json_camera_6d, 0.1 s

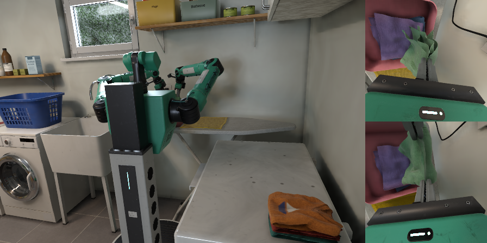R -35 -211 1974, -11 76 64, 24 -60 76, 2. L -141 -210 2008, 39 79 48, 24 -59 77, 2. Base. Camera 551, -6 -96 -26
{"right": {"position": [-0.035, -0.211, 1.974], "rotation": [-0.963, -0.241, 0.117, 0.243, -0.599, 0.763], "gripper": 0.002}, "left": {"position": [-0.141, -0.210, 2.008], "rotation": [-0.890, 0.184, 0.417, 0.240, -0.590, 0.771], "gripper": 0.002}, "base": [0.000, 0.000, 0.000]}

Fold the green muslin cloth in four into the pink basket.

{"right": {"position": [-0.033, -0.230, 1.980], "rotation": [-0.972, -0.220, 0.089, 0.221, -0.701, 0.679], "gripper": 0.005}, "left": {"position": [-0.140, -0.228, 2.015], "rotation": [-0.883, 0.160, 0.441, 0.215, -0.697, 0.684], "gripper": 0.002}, "base": [0.000, 0.000, 0.000]}
